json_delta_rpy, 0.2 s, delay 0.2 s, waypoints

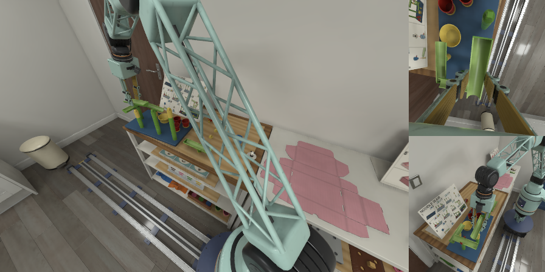R 939 331 248, 12 12 -99, -70 72 0, 42. Base. Head -20 43. Camera 58 182 666, 69 -25 -68, -34 -94 0

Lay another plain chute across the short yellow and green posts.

{"arm": {"position": {"x": 1.0, "y": 11.0, "z": -23.2}, "rotation": {"roll": 0.4, "pitch": -0.2, "yaw": 0.0}, "grip": 0.22}, "base": {"forward": 0.5, "left": 0.3, "turn_left": 0.0}, "head": {"pan": -0.7, "tilt": 0.0}}
